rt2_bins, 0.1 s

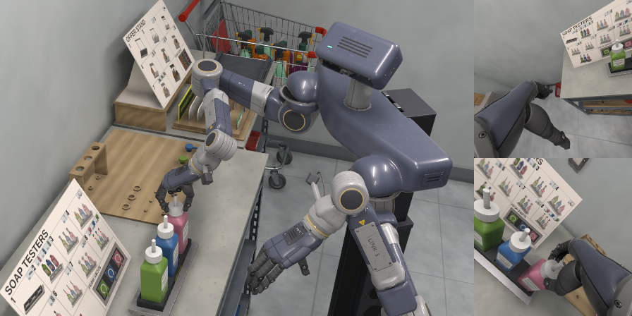R 453 -141 183, 0 0 -100, 95 -32 0, 35, tips 13 22 124, 24 71 125, 7 72 125, -10 43 56, -22 42 51. L 349 351 381, 0 0 -100, -100 0 0, 96, tips 15 12 123, 21 -106 124, 4 -106 125, -13 -107 122, -28 -104 102. Base. Camera 745 1159 1286, -27 -77 -57, -95 29 6

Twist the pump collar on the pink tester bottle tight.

0 128 128 128 128 128 124 203 128 128 128 128 128 128 128 128 128 128 128 128 128 128 128 128 128 128 128 128 128 0 128 128 128 128 128 128 128 128 128 128 128 128 128 128 128 128 128 128
